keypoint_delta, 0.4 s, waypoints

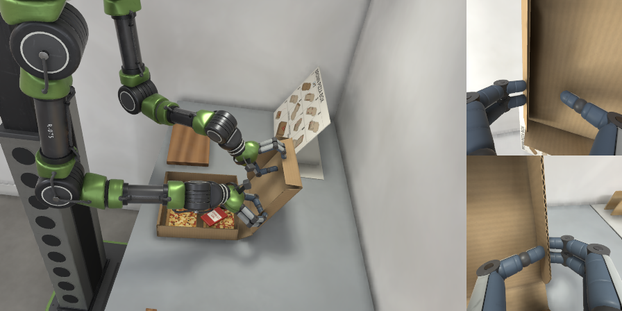R 178 883 780, 88 45 -16, -13 -9 -99, 0, tips 0 -7 127, 12 9 131, -12 9 130. L 227 794 930, 97 24 2, -24 97 0, 46, tips 0 31 130, 12 -32 131, -12 -32 130. Base. Camera 1828, 6 64 76, 100 -9 0

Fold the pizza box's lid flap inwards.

R499500500501499501501499501t500505497i500495497m500494497 L502468500486524500500528500t500501499i500501500m500501500 B500500500
